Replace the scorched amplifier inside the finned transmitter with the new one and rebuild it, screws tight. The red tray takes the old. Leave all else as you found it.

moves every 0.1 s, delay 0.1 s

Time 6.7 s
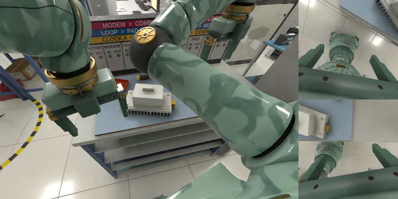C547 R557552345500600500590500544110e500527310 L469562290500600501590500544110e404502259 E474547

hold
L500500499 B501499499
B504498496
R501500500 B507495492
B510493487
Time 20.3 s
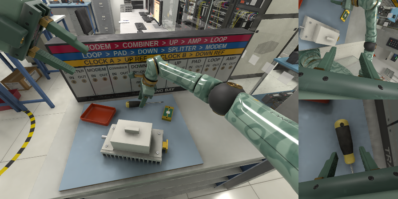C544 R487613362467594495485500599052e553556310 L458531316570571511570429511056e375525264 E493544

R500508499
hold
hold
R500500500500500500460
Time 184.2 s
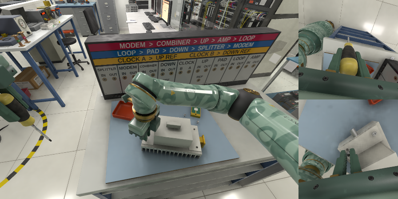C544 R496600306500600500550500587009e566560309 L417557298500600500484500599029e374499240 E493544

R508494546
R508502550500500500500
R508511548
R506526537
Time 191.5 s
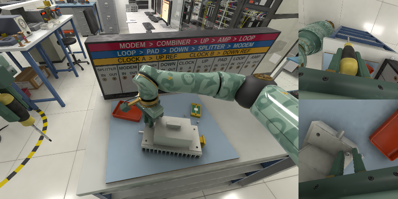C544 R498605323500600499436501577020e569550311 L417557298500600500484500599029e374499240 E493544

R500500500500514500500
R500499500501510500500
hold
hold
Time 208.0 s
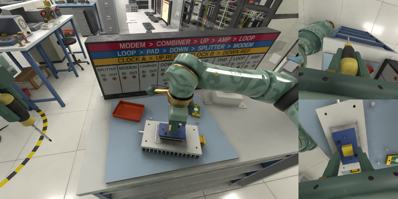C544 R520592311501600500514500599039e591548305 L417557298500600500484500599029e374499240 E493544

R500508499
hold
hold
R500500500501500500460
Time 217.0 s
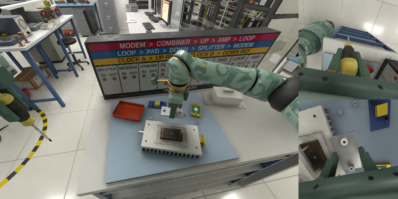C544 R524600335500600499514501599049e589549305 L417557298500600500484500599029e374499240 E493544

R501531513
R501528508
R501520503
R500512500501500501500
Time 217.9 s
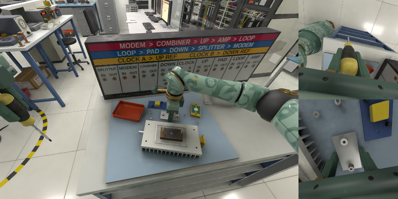C544 R525616342499600500514500599049e587558304 L417557298500600500484500599029e374499240 E493544

hold
hold
hold
R500493500
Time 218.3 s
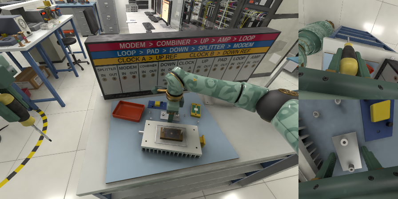C544 R525617342500600500514500599061e586558304 L417557298500600500484500599029e374499240 E493544

R500483500
R500474497500500500495
R500468492
R499465484
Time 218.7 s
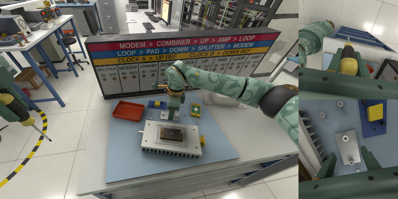C544 R525609341499600500514500599056e587554305 L417557298500600500484500599029e374499240 E493544

R497464474
R495467465
R495472459
R494481454
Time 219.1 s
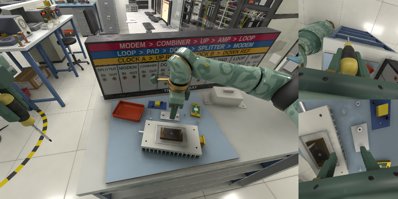C544 R523594329499600501514500599056e591547305 L417557298500600500484500599029e374499240 E493544

R494491451
R495505460
R497519478
R499521492
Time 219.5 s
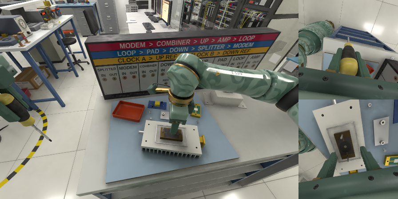C544 R521593312499600501514499599056e592548304 L417557298500600500484500599029e374499240 E493544

R500512498
R500502499500499500500
hold
hold
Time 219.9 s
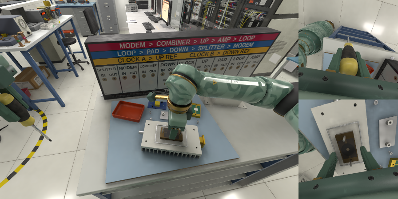C544 R520597311499600500514500599056e592551304 L417557298500600500484500599029e374499240 E493544

R500508499
R500516499500501499500
R500518499
R500515500500500500500
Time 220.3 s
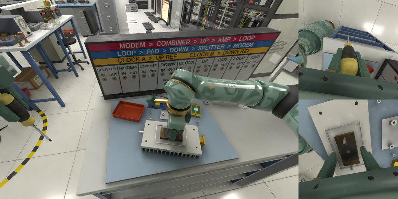C544 R520602311500600500514500599056e592553303 L417557298500600500484500599029e374499240 E493544

R500509499
hold
hold
R500500500500500500460
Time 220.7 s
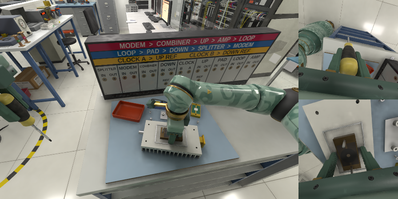C544 R520605311500600500514500599056e592556303 L417557298500600500484500599029e374499240 E493544

R500500500500500500460
R500500500500500500460
R500500500500500500490
R500498499500500500490
R500491499500500500490
R500484500
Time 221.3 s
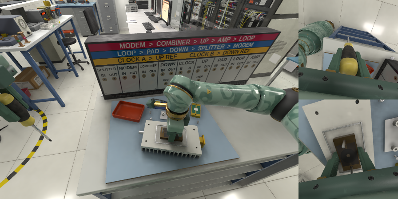C544 R520605311500600500514500599044e592555303 L417557298500600500484500599029e374499240 E493544

R500480500
R500479499
R500479500
R500482500
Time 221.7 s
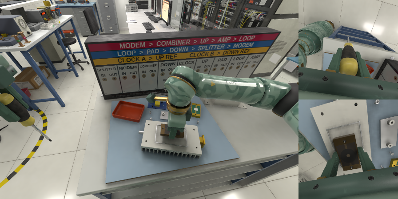C544 R520597311500600500514500599044e592551304 L417557298500600500484500599029e374499240 E493544

R500488499
hold
hold
hold
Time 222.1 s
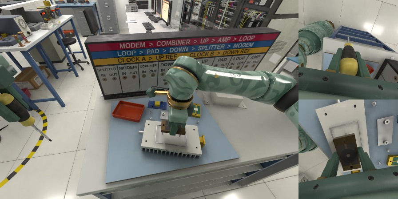C544 R520593311500600500514500599044e591548304 L417557298500600500484500599029e374499240 E493544

R491494508
R481490516
R470492523
R464498529
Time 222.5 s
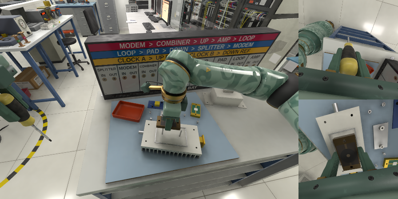C544 R515590315500600499514501599044e587547307 L417557298500600500484500599029e374499240 E493544

R462504531501501500500
R462509531
R462512530501501501500
R463514530
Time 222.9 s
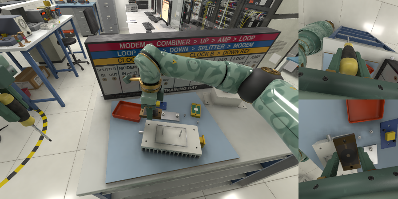C544 R501592327501600499515501599044e570546311 L417557298500600500484500599029e374499240 E493544

R464516530501501501500
R464519529
R466524527
R470528524
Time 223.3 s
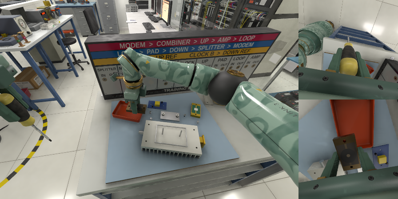C544 R483601342500600499516501599044e551548311 L417557298500600500484500599029e374499240 E493544

R482530515
R493529506
R499522502
R500513500
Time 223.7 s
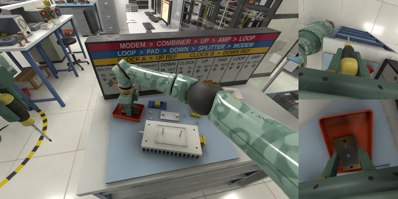C544 R476612347500600500516500599044e537553307 L417557298500600500484500599029e374499240 E493544

R500505499500501500500
hold
hold
R500501499500500500512
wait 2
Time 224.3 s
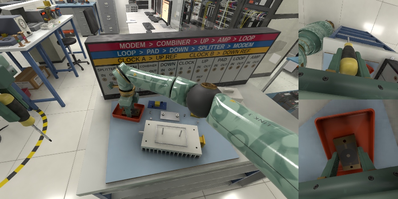C544 R476615348500600500517500599044e536555307 L417557298500600500484500599029e374499240 E493544

hold
hold
R501500500
R501498500
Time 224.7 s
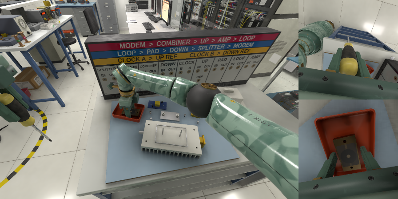C544 R476615347500600500517500599056e536555307 L417557298500600500484500599029e374499240 E493544

R501489499
R502480499500499500500
R510479500500495500500
R520484501500490500500
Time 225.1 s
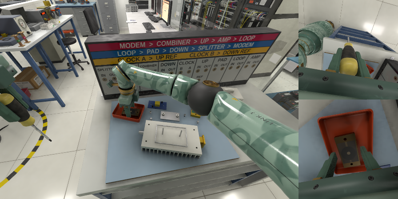C544 R477611347500600500517500599056e537552308 L417557298500600500484500599029e374499240 E493544

R530491502500485500500
R535496502500483500500e536501506
R537499501499482500500
R537499501499482500500
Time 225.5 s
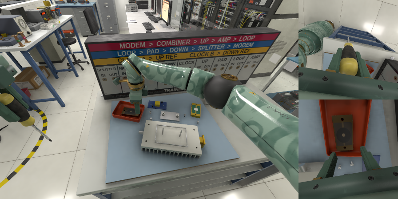C544 R488607348500600501496499600056e550550311 L417557298500600500484500599029e374499240 E493544

R538499502500481500500
R538500502500481500500
R538501501500482500500
R537501501500482500500
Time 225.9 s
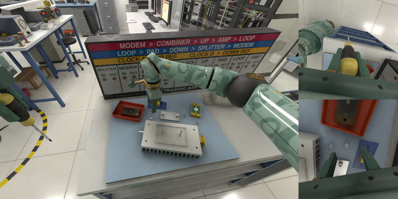C544 R504607349500600500469500595056e566550311 L417557298500600500484500599029e374499240 E493544

R537501501499482500500
R537501502500482500500
R537501502500482500500
R538500502500481500500
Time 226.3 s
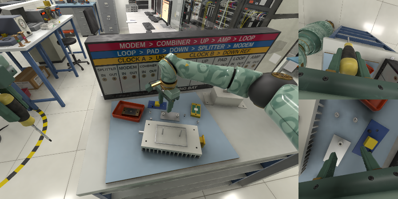C544 R520608349500600500444500583056e580548309 L417557298500600500484500599029e374499240 E493544

R537500502500481500500
R537501501500482499500
R537501501500482500500
R537501501500482500500
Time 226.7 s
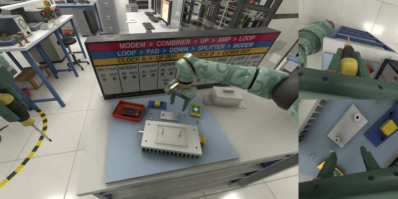C544 R537608350500600500423500564056e592546304 L417557298500600500484500599029e374499240 E493544

R537501502500482500500
R536500502500482500500
R531501501500484500500
R524501501500488500500
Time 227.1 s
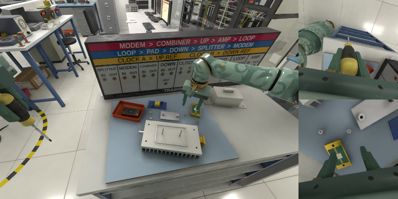C544 R553608351500600500409500541056e602544299 L417557298500600500484500599029e374499240 E493544

R513500500500494499500
R505499500500498499500
hold
hold
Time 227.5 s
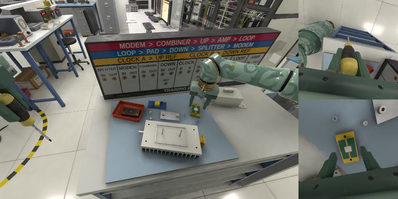C544 R559609351500600500405500530056e605543297 L417557298500600500484500599029e374499240 E493544

R499507499
R499515498
R500518499500501500500
R500515499
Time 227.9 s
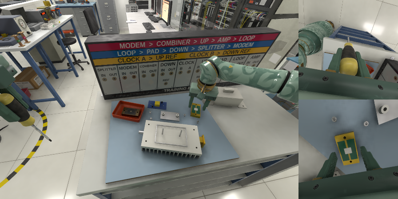C544 R559612351500600500405500530056e605545297 L417557298500600500484500599029e374499240 E493544

R500508499
hold
hold
R500499500500500501460
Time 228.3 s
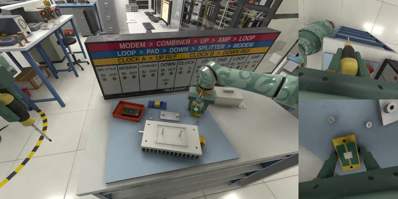C544 R559616351500600500405500531056e604547297 L417557298500600500484500599029e374499240 E493544

R500500500500500501460
R500500499500500500460
R500500499500500500490
R500499499500500500490
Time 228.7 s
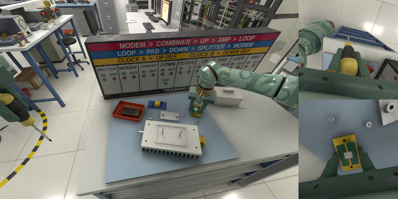C544 R559616351500600500405500531044e605547297 L417557298500600500484500599029e374499240 E493544

R500494499500500500490
R500488500
R500485500
R500485499
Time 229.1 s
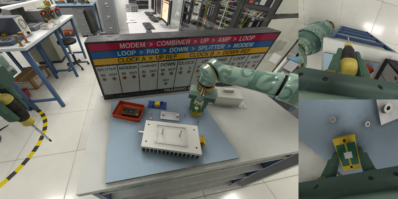C544 R559614351500600500405500531044e605546297 L417557298500600500484500599029e374499240 E493544

R500490499
R500496500
hold
hold
R493493492500507500500
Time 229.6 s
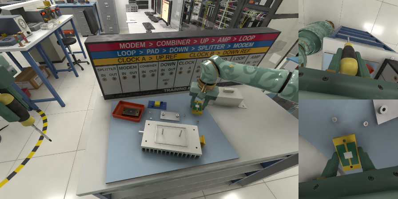C544 R559610351500600499405500531044e605544297 L417557298500600500484500599029e374499240 E493544

R486486484500515500500
R482483481500518500500
R482483480500519500500
R482483480500519500500
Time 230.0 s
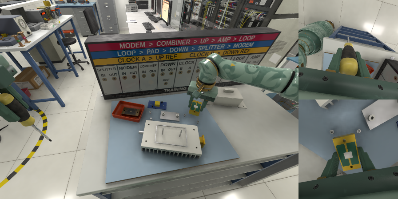C544 R554606346500600500412500547044e606543296 L417557298500600500484500599029e374499240 E493544

R482483480500519500500
R482484480500519500500
R482485481499519500500
R483487481499519500500
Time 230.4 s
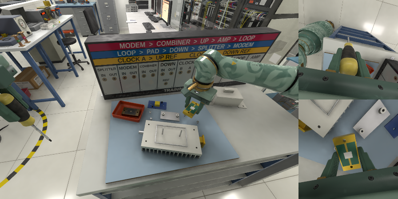C544 R546599337500600501429499570044e606542296 L417557298500600500484500599029e374499240 E493544

R482488480500519500500
R482489480500519500500
R482489480500519500500
R482490480499519500500
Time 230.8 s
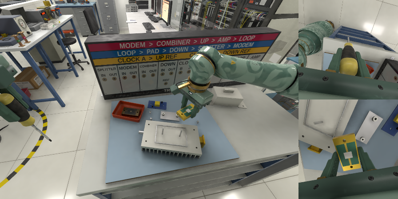C544 R538594329500600501452499588044e604542298 L417557298500600500484500599029e374499240 E493544

R482490481500519500500
R482493481500519500500
R482495480500519500500
R482498480499519500500
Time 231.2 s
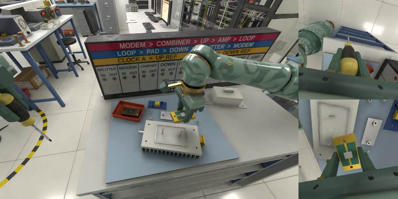C544 R530590321500600501479499598044e599543301 L417557298500600500484500599029e374499240 E493544

R482499481500519500500
R484502482500517500500
R487505484500515500500
R492504491500509500500
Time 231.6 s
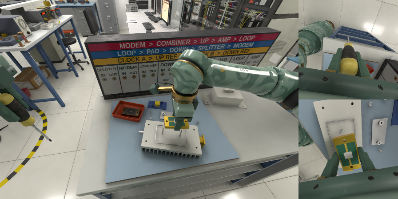C544 R523590314500600501504499600044e593546304 L417557298500600500484500599029e374499240 E493544

hold
R500499499
hold
hold
R501501499
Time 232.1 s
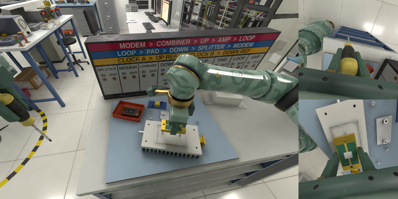C544 R521591311500600501514499599044e591548304 L417557298500600500484500599029e374499240 E493544

R501504499499500501500
R501508500
R500510500500500500500
R500507499
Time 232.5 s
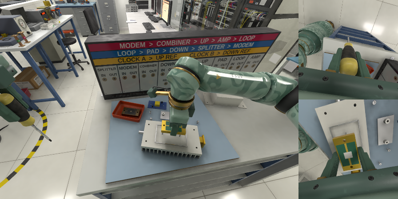C544 R521593310499600500514500599044e592549304 L417557298500600500484500599029e374499240 E493544

hold
hold
hold
R501507500
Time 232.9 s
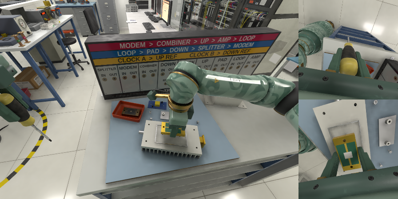C544 R521596310500600500514500599044e592551304 L417557298500600500484500599029e374499240 E493544

R501515500
R501518499
R501517499
R501513499
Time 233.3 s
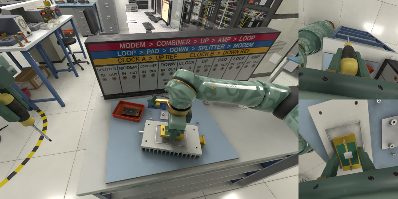C544 R521602310499600500514500599044e593554303 L417557298500600500484500599029e374499240 E493544

R501509500
R501504500
R501501499
hold
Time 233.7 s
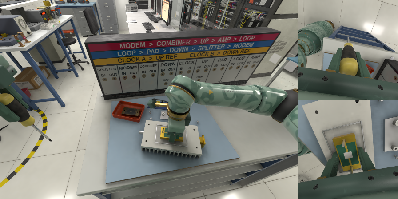C544 R521605311499600500514500599044e593556302 L417557298500600500484500599029e374499240 E493544

hold
R501500499500500500512
hold
hold
hold
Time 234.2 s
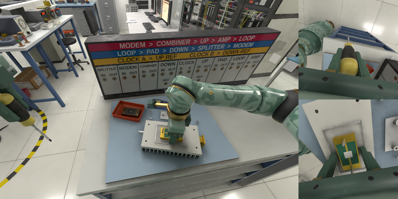C544 R521605310499600500514500599056e593556302 L417557298500600500484500599029e374499240 E493544

R499493500
R500483500
R500476500
R500475500
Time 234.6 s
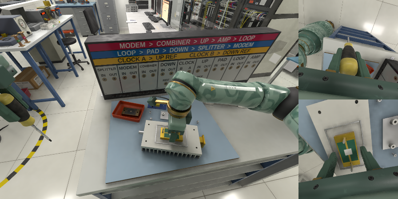C544 R521601311499600500514500599056e593554303 L417557298500600500484500599029e374499240 E493544

R501477504500500499505
R502481512
R503489524
R504497536
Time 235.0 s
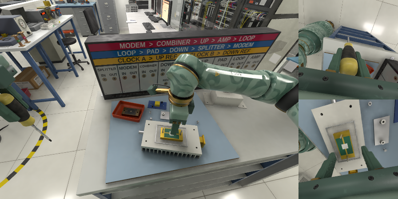C544 R521592314500600500514500599061e592548304 L417557298500600500484500599029e374499240 E493544

R505506541
R505515541500500501500
R504523537
R504529532
